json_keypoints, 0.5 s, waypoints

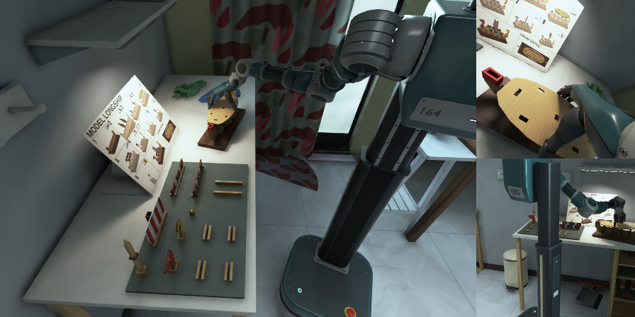R -228 -667 108, 2 1 -100, 14 -99 -1, 96, tips 13 -16 121, 21 109 122, 3 109 123, -13 107 120, -28 112 97. Base. Camera 653 -196 695, -68 -30 -67, -41 91 1
{"arm": {"points": [-229.9, -668.6, 228.4, -236.3, -609.6, 109.0, -219.9, -724.5, 107.8], "thumb": [12.5, -16.1, 121.3], "index": [21.1, 108.9, 122.0], "middle": [3.5, 108.5, 123.0], "ring": [-13.2, 107.0, 120.3], "little": [-27.8, 112.3, 96.5]}, "base": [0.0, 0.0, 0.000]}

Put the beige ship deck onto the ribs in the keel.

{"arm": {"points": [-229.5, -670.0, 224.8, -234.6, -610.9, 105.6, -218.9, -725.0, 104.1], "thumb": [10.2, 0.4, 126.2], "index": [20.7, 104.9, 123.4], "middle": [4.2, 102.5, 124.2], "ring": [-12.9, 99.3, 121.5], "little": [-27.8, 112.5, 96.8]}, "base": [0.0, -0.1, 0.000]}
